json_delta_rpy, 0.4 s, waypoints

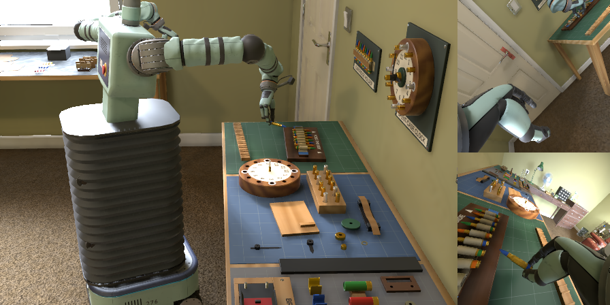R 497 -212 63, 14 -21 -97, -82 -58 0, 1, tips 13 30 104, 13 50 105, 6 37 58. L 301 421 202, 0 1 -100, -94 34 0, 26, tips 13 -12 104, 13 -66 105, 5 -36 62. Base. Camera -285 -1783 753, 33 84 -42, 93 -37 -1

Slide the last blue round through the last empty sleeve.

{"right": {"position": {"x": 20.0, "y": 1.0, "z": -9.9}, "rotation": {"roll": -0.1, "pitch": -0.1, "yaw": 29.4}, "grip": 0.00, "thumb": {"thumb_x": 0.5, "thumb_y": 4.5, "thumb_z": -1.3}, "index": {"index_x": 0.6, "index_y": -3.9, "index_z": -0.5}, "middle": {"middle_x": -0.1, "middle_y": 0.0, "middle_z": -0.2}}, "left": {"position": {"x": 0.0, "y": -0.2, "z": 0.1}, "rotation": {"roll": 0.1, "pitch": 0.0, "yaw": 0.0}, "thumb": {"thumb_x": 0.7, "thumb_y": 0.2, "thumb_z": 0.0}, "index": {"index_x": 0.0, "index_y": -0.2, "index_z": 0.0}, "middle": {"middle_x": 0.0, "middle_y": -0.1, "middle_z": -0.3}}, "base": {"forward": -0.1, "left": 0.1, "turn_left": 0.0}}
